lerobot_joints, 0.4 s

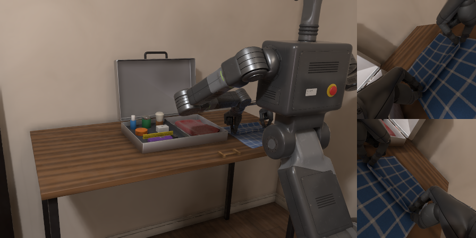R joints 49 63 -83 120 26 -52 60, 393 -223 21, -1 -1 -100, 96 27 -1, 0, tips 15 33 124, 23 47 125, 7 48 125, -10 43 56, -22 42 51. L joints 53 22 -88 109 20 -77 72, 387 -20 20, -2 0 -100, -95 31 2, 0, tips 15 -40 125, 25 -51 126, 7 -51 126, -10 -43 56, -22 -42 51. Torso joints 356. Base. Camera -864 927 560, 85 -43 -30, -44 -90 4
{"right_j1.pos": 49.4, "right_j2.pos": 62.7, "right_j3.pos": -82.6, "right_j4.pos": 120.1, "right_j5.pos": 26.3, "right_j6.pos": -52.0, "right_j7.pos": 59.8, "right_grip.pos": 0, "right_thumb_x.pos": 14.9, "right_thumb_y.pos": 32.9, "right_thumb_z.pos": 124.2, "right_index_x.pos": 23.3, "right_index_y.pos": 46.6, "right_index_z.pos": 124.5, "right_middle_x.pos": 7.0, "right_middle_y.pos": 47.6, "right_middle_z.pos": 125.3, "right_ring_x.pos": -10.1, "right_ring_y.pos": 43.0, "right_ring_z.pos": 56.0, "right_little_x.pos": -21.9, "right_little_y.pos": 41.7, "right_little_z.pos": 51.0, "left_j1.pos": 53.3, "left_j2.pos": 22.1, "left_j3.pos": -87.9, "left_j4.pos": 109.2, "left_j5.pos": 19.6, "left_j6.pos": -77.4, "left_j7.pos": 72.4, "left_grip.pos": 0, "left_thumb_x.pos": 15.1, "left_thumb_y.pos": -39.6, "left_thumb_z.pos": 125.3, "left_index_x.pos": 24.5, "left_index_y.pos": -50.8, "left_index_z.pos": 125.8, "left_middle_x.pos": 7.5, "left_middle_y.pos": -50.9, "left_middle_z.pos": 126.2, "left_ring_x.pos": -9.8, "left_ring_y.pos": -43.4, "left_ring_z.pos": 55.6, "left_little_x.pos": -21.9, "left_little_y.pos": -41.7, "left_little_z.pos": 50.8, "t1.pos": 355.6, "forward.pos": 0.0, "left.pos": 0.0, "turn_left.pos": 0.0}

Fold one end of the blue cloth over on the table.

{"right_j1.pos": 49.3, "right_j2.pos": 62.7, "right_j3.pos": -82.6, "right_j4.pos": 119.8, "right_j5.pos": 26.3, "right_j6.pos": -51.7, "right_j7.pos": 59.7, "right_grip.pos": 0, "right_thumb_x.pos": 15.9, "right_thumb_y.pos": 46.9, "right_thumb_z.pos": 120.2, "right_index_x.pos": 21.3, "right_index_y.pos": 41.6, "right_index_z.pos": 122.5, "right_middle_x.pos": 5.0, "right_middle_y.pos": 41.6, "right_middle_z.pos": 122.3, "right_ring_x.pos": -10.6, "right_ring_y.pos": 42.6, "right_ring_z.pos": 55.7, "right_little_x.pos": -21.4, "right_little_y.pos": 41.6, "right_little_z.pos": 51.2, "left_j1.pos": 53.4, "left_j2.pos": 22.0, "left_j3.pos": -87.8, "left_j4.pos": 109.0, "left_j5.pos": 19.8, "left_j6.pos": -77.2, "left_j7.pos": 72.3, "left_grip.pos": 0, "left_thumb_x.pos": 16.1, "left_thumb_y.pos": -56.6, "left_thumb_z.pos": 119.3, "left_index_x.pos": 21.5, "left_index_y.pos": -43.8, "left_index_z.pos": 122.8, "left_middle_x.pos": 5.5, "left_middle_y.pos": -42.9, "left_middle_z.pos": 122.2, "left_ring_x.pos": -9.8, "left_ring_y.pos": -42.4, "left_ring_z.pos": 56.6, "left_little_x.pos": -21.5, "left_little_y.pos": -41.7, "left_little_z.pos": 51.1, "t1.pos": 355.6, "forward.pos": 0.0, "left.pos": 0.2, "turn_left.pos": 0.0}
